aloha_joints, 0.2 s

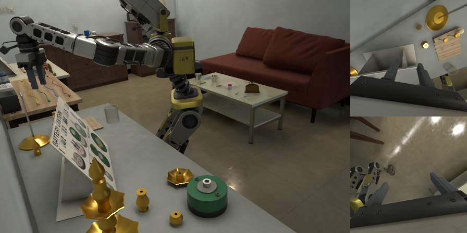R joints 143 11 93 111 42 63 72, 157 -554 276, 0 0 -100, 0 -100 0, 110. L joints 111 54 -89 60 -88 112 0, 495 439 337, -1 0 -100, -12 -99 0, 46. Torso joints 357. Base. Camera -6 1450 614, 0 -91 -41, -100 3 -6
[1.932, 0.941, -1.549, 1.050, -1.538, 1.956, -0.005, 0.42, 2.494, 0.191, 1.627, 1.929, 0.729, 1.108, 1.259, 1.00, 0.357, 0.000, 0.000, 0.000]

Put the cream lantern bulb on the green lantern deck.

[1.933, 0.945, -1.549, 1.055, -1.537, 1.954, -0.004, 0.42, 2.493, 0.190, 1.627, 1.929, 0.730, 1.107, 1.260, 1.00, 0.357, -0.002, 0.000, -0.087]
